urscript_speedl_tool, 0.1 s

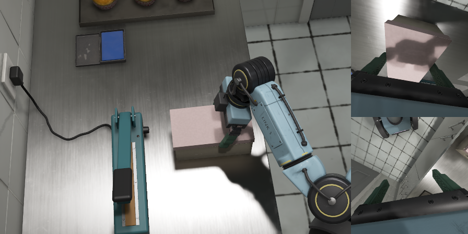R 325 947 886, 0 100 0, -65 0 -76, 110. L 56 1160 621, -30 95 -3, 9 0 -100, 105. Camera 1245, -4 87 48, 100 5 0

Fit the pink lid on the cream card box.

speedl(in_tool([0.000, 0.000, 0.000, 0.00, 0.00, 0.00]), a=5) # right
rq_move(0) # right
speedl(in_tool([0.004, -0.002, 0.020, 0.00, 0.00, 0.00]), a=5) # left
rq_move(22) # left
